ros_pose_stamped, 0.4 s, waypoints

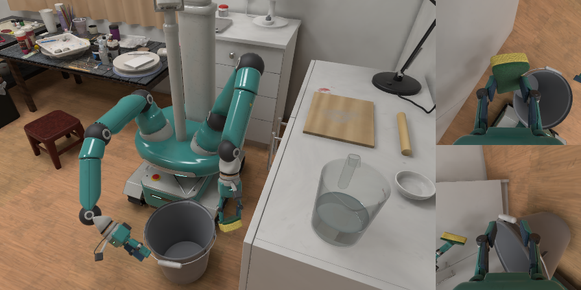R 610 122 289, 1 82 -57, 0 -57 -82, 46. L 445 386 437, 36 17 -92, 53 -85 5, 46. Camera 1038 575 1254, -72 -29 -63, -37 93 0
right_pose: {position: {x: 0.6100, y: 0.1217, z: 0.2889}, orientation: {x: -0.887, y: 0.003, z: -0.002, w: 0.461}}
right_gripper: {position: 0.0462}
left_pose: {position: {x: 0.4447, y: 0.3858, z: 0.4367}, orientation: {x: -0.940, y: -0.272, z: -0.201, w: 0.034}}
left_gripper: {position: 0.0461}

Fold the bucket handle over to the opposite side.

right_pose: {position: {x: 0.6106, y: 0.1219, z: 0.2833}, orientation: {x: -0.887, y: 0.003, z: -0.002, w: 0.461}}
left_pose: {position: {x: 0.4450, y: 0.3858, z: 0.4303}, orientation: {x: -0.940, y: -0.272, z: -0.201, w: 0.034}}
left_gripper: {position: 0.0455}
